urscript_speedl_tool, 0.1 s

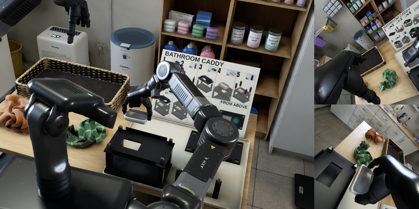R -22 803 1020, 0 100 0, -96 0 29, 53, tips 16 1 124, 15 92 125, 6 45 63, -10 42 56, -22 42 51. L -204 473 986, 0 100 0, -23 0 -97, 96, tips 15 12 123, 21 -106 124, 4 -106 125, -13 -107 122, -28 -104 102. Base. Camera 996, 4 59 80, 100 -6 0

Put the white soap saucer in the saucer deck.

speedl(in_tool([0.204, -0.025, 0.042, 0.00, 0.00, 0.00]), a=5) # right
rq_move(157) # right
set_thumb([0.000, 0.000, 0.000]) # right
set_index([0.000, 0.000, 0.000]) # right
set_middle([0.000, 0.000, 0.000]) # right
set_ring([0.000, 0.000, 0.000]) # right
set_little([0.000, 0.000, 0.000]) # right
speedl(in_tool([0.006, 0.002, -0.001, 0.00, 0.00, 0.00]), a=5) # left
rq_move(0) # left
set_thumb([0.000, 0.000, 0.000]) # left
set_index([0.000, 0.000, 0.000]) # left
set_middle([0.000, 0.000, 0.000]) # left
set_ring([0.000, 0.000, 0.000]) # left
set_little([0.000, 0.000, 0.000]) # left
set_base([0.000, 0.000, 0.00])
